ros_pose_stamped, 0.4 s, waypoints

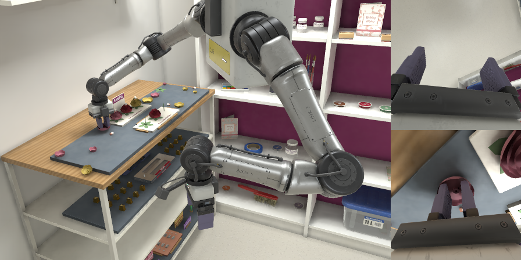R 485 -423 45, 0 0 -100, -93 -36 0, 20. L 266 363 112, 0 0 -100, 0 -100 0, 94. Base. Camera 462 1119 742, -22 -87 -45, -96 27 -4
right_pose: {position: {x: 0.4847, y: -0.4225, z: 0.0449}, orientation: {x: 0.825, y: -0.565, z: 0.001, w: 0.001}}
right_gripper: {position: 0.0200}
left_pose: {position: {x: 0.2664, y: 0.3632, z: 0.1121}, orientation: {x: -1.000, y: 0.000, z: 0.000, w: 0.000}}
left_gripper: {position: 0.0940}
base: {forward: 0.0000, left: 0.0000, turn_left: 0.000}

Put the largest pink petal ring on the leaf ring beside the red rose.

right_pose: {position: {x: 0.4602, y: -0.4186, z: 0.1131}, orientation: {x: 0.823, y: -0.569, z: 0.001, w: 0.001}}
right_gripper: {position: 0.0228}
left_pose: {position: {x: 0.2665, y: 0.3630, z: 0.1120}, orientation: {x: -1.000, y: 0.000, z: 0.000, w: 0.000}}
